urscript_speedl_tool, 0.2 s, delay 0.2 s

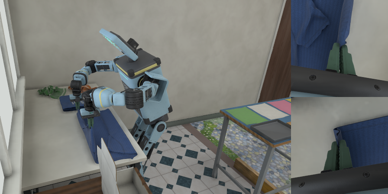R -511 897 1730, 0 100 0, 91 0 41, 3. L -300 782 1271, 0 100 0, -91 0 -42, 4. Base. Camera 1769, 2 40 91, 100 -6 0

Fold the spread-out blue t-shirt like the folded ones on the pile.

speedl(in_tool([0.000, -0.036, 0.001, 0.00, 0.00, 0.00]), a=5) # right
rq_move(251) # right
speedl(in_tool([-0.001, 0.033, 0.001, 0.00, 0.00, 0.00]), a=5) # left
rq_move(253) # left
set_base([-0.037, 0.000, 0.00])
